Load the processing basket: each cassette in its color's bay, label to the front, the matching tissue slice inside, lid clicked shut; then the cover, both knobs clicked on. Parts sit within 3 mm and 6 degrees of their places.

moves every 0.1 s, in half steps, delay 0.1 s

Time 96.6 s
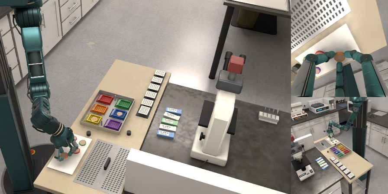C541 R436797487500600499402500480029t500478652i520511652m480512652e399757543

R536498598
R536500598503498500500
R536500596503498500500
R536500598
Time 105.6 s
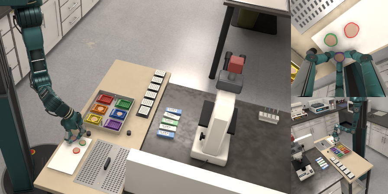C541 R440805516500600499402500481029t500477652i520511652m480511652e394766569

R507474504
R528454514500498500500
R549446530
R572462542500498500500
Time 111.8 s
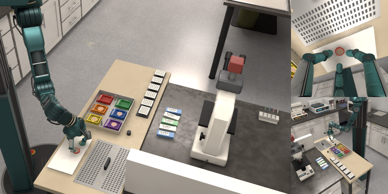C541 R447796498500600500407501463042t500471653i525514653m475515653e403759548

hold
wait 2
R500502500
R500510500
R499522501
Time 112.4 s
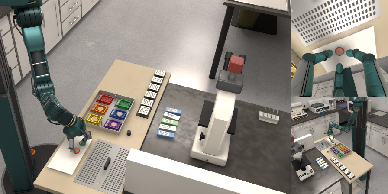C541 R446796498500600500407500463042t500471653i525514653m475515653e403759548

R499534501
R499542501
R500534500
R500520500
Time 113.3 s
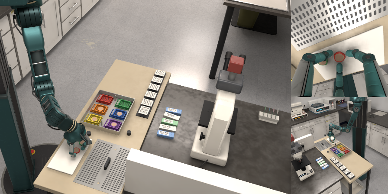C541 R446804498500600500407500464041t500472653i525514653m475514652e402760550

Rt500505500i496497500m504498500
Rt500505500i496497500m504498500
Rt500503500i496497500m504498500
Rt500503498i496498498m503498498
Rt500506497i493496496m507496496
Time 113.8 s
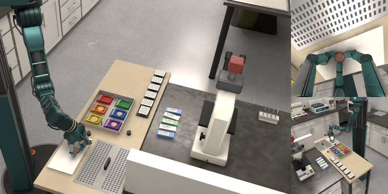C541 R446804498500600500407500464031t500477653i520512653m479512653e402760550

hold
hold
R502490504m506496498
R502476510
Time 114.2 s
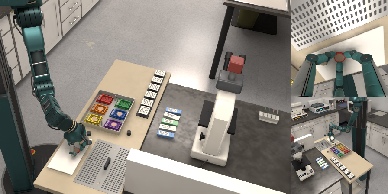C541 R446805498500600500407500464029t500478652i520511652m480512652e402760550

R509460526
R514456550
R520470574
R526488592501498501500
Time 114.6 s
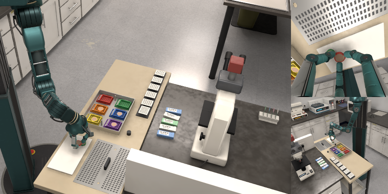C541 R448797505500600500407500463029t500478652i520511652m479512652e402761553

R527498599
R527500599
R527500599500498500500
R529500600
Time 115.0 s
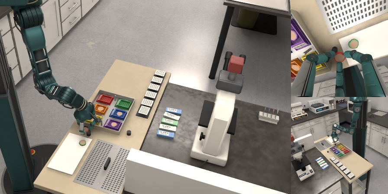C541 R454796526500600500407500463029t500478652i520511652m479512652e400764565

R527500599
R527500599
R527500599501498499500
R529500600
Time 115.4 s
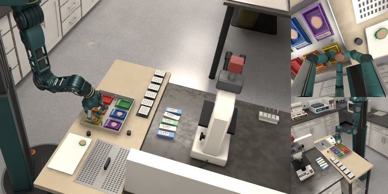C541 R460796547499600499408499462029t500478652i520511652m479512652e396766574

R527500599
R527500599503498500500
R527500599
R527500599
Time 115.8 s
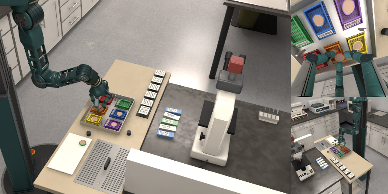C541 R466796568499600500408499460029t500478652i520511652m479512652e393767579

R526500595501498499500
R524500582
R516500557
R511500533
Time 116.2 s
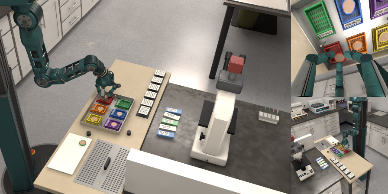C541 R471796587500600500409500459029t500478652i520511652m479512652e395766580

R504500514
hold
hold
hold
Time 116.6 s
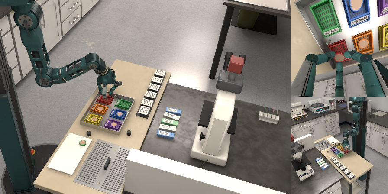C541 R472796590500600500409500460029t500478652i520511652m479512652e396766581

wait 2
R500502500
R501510499
R501518499497500500500
R500522500
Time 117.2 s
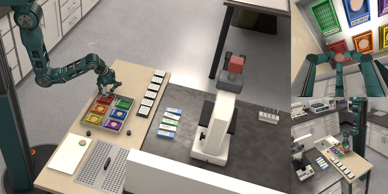C541 R472797590500600501409500460029t500478652i520511652m479512652e396766581

R500520500
R500514500
R500508500
R500504500
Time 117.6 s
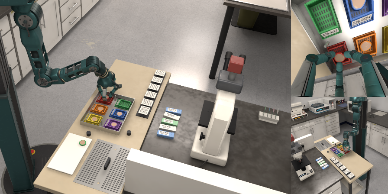C541 R472801590500600499409499460029t500478652i520511652m479512652e394766581

R500502500t500505498i494497498m507496497
hold
hold
Rt500504499i495498499m505497498
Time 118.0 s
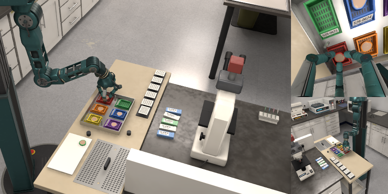C541 R472802590500600499409500460029t500478652i520511652m480512652e394766581

R500498500t500501499i498499499m502499499
Rt500499500i500500499m499500500
R500496500t500499500i501501500m499501500
Rt500498500i502501500m498501500
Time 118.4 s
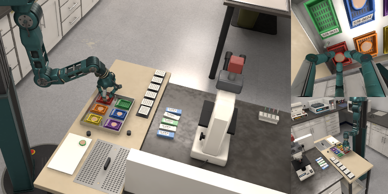C541 R472801590500600499409500460031t500477652i520512652m479512652e394766581

R500498500t500498500i502501500m498501500
Rt500498500
Rt500498500
Rt500498500i501501500
hold
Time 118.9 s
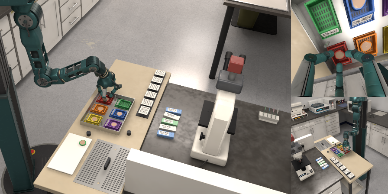C541 R472801590500600499409500460037t500473652i523513652m476514652e394766581

R499498499t500497500i503501500m498501500
R498486493
R496476483
R490474457
R482478430
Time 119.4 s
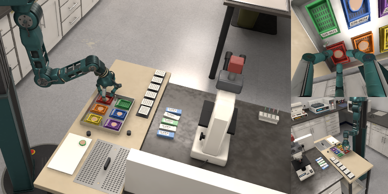C541 R472798588500600499409500460042t500471652i525514652m475515652e395766581

R476486407501502501500
R474496397
R472500393500502500500
R472502393
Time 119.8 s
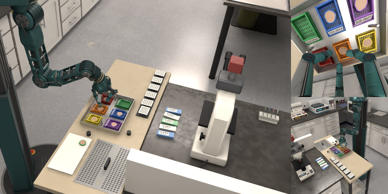C541 R467795570500600500408500460042t500471652i525515652m475515652e394766579

R474500394
R474500394499502501500
R474500394
R472500393499502501500
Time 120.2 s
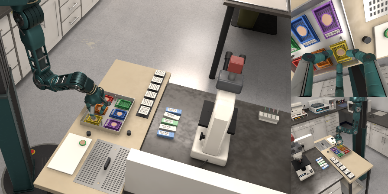C541 R461795548500600501408501461042t500470652i525515652m475515652e396766575

R472500393
R474500394500502500500
R474500400
R476500409499502501500
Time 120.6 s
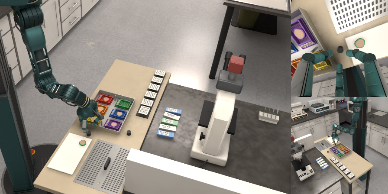C541 R456795525500600501407501462042t500470652i525515652m475515652e401764565

R483500434
R491498462
R496498486
hold
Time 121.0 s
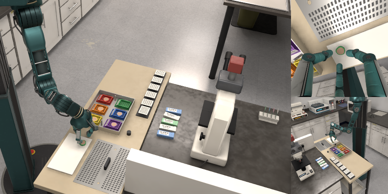C541 R452795510500600501407500463042t500470652i525515652m475515652e403762556

hold
R500500500
hold
hold
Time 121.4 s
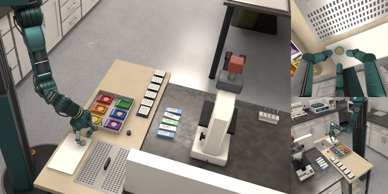C541 R452795510500600501407500463042t500470652i525515652m475515652e403762556

hold
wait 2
R501504501
R501514501
R500524503499502499500
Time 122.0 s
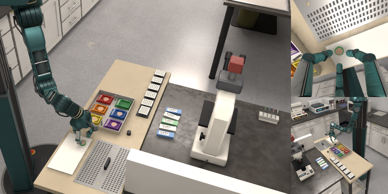C541 R452796510500600500407500463042t500470652i525515652m475515652e403762556

R500536503
R500542500
R500534500
R500520500
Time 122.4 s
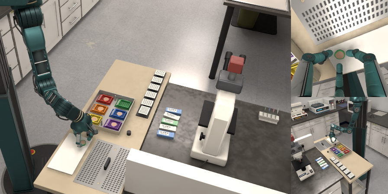C541 R452802510500600500407500464042t500470652i525515652m475515652e402763558

hold
Rt500503500i498499500m502499500
Rt500505500i496498500m504498500
hold
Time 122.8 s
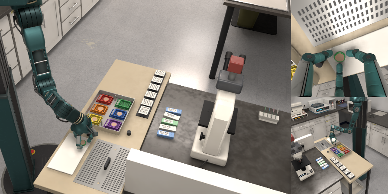C541 R452805510500600500407500464041t500471652i525514652m475515652e402763559

Rt500505500i496498500m503498500
Rt500505500i496498500m503498500
Rt500505500m503498500
Rt500501500i499500500m500500501
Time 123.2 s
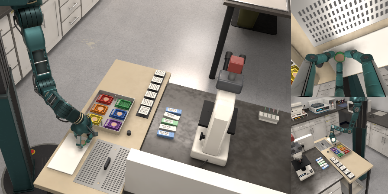C541 R452805510501600500407501464031t500477653i521512652m479512652e402763559

Rt500503498i495497498m504498498
Rt500505497i493496497m507496497
hold
Rt500506499
Rt500505499
hold
R500502500
R501490501
R505476507
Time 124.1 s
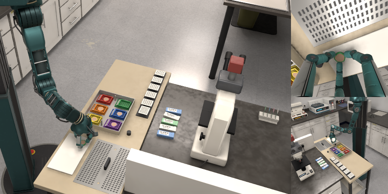C541 R452805510501600500407500464029t500478652i520511652m480512652e401763559

R516456525500498500500
R528446546
R542460567
R552482580
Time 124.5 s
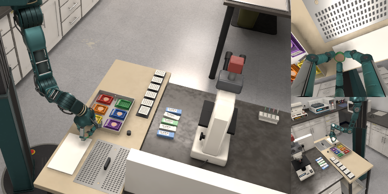C541 R456796517501600500407500463029t500478652i520511652m480512652e403763559

R556494587
R555498589500498500500
R555500589
R557502590501498499500
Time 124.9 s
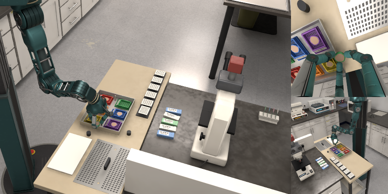C541 R468794535500600499407500462029t500478652i520511652m480512652e405764566

R558500589
R556500587501498499500
R556500587
R555500589
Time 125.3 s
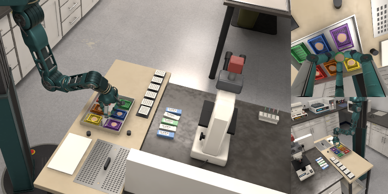C541 R480794554500600500408500461029t500478652i520511652m480512652e408764571

R555498589501498499500
R556500587
R553504582
R549508575
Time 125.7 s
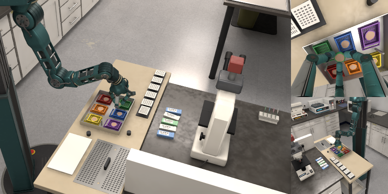C541 R492795573500600500408500461029t500478652i520511652m480512652e414762575

R533508553
R519508530
R508504512
R500500503500498500500
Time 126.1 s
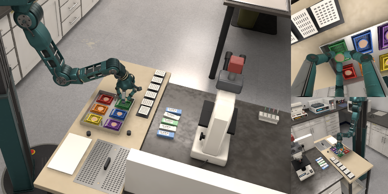C541 R498796583500600500408500461029t500478652i520511652m480512652e419761579

hold
hold
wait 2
R501502499
R501510499
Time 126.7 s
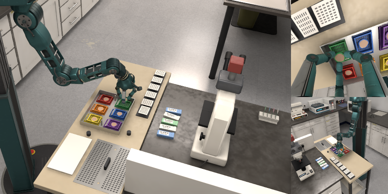C541 R498796583500600500408500460029t500478652i520511652m480512652e420761579

R500518497
R499522499
R500522500
R500514500
